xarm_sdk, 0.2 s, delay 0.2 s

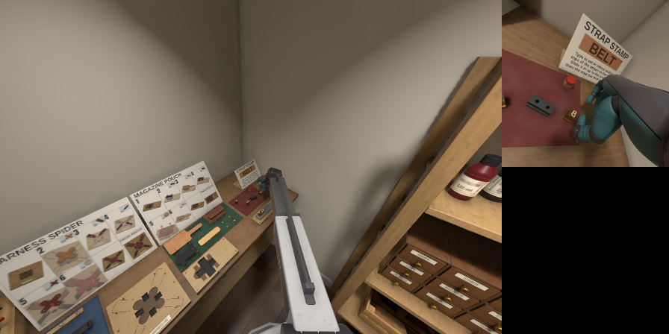R 844 -189 851, 1 0 -100, 99 13 1, 10, tips 17 27 104, 17 68 105, 7 36 86, -9 32 78, -18 32 70. Base. Camera 39 144 1628, 79 -25 -56, -30 -95 0
arm.set_servo_cartesian([844.3, -189.2, 851.0, 179.7, -0.2, 97.4])
arm.set_gripper_position(96)
arm.move_thumb(17.2, 26.9, 104.3)
arm.move_index(17.4, 68.4, 105.1)
arm.move_middle(6.7, 36.4, 86.1)
arm.move_ring(-9.0, 31.7, 78.4)
arm.move_little(-18.1, 31.7, 70.3)
base.move(0.0, 0.0, 0.0)

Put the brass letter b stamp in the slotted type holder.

arm.set_servo_cartesian([839.2, -186.0, 822.2, 179.9, 0.2, 97.9])
arm.set_gripper_position(49)
arm.move_thumb(17.2, 31.9, 104.3)
arm.move_index(17.4, 63.4, 105.1)
arm.move_middle(6.6, 36.6, 86.3)
arm.move_ring(-9.1, 31.2, 76.9)
arm.move_little(-17.4, 32.8, 70.8)
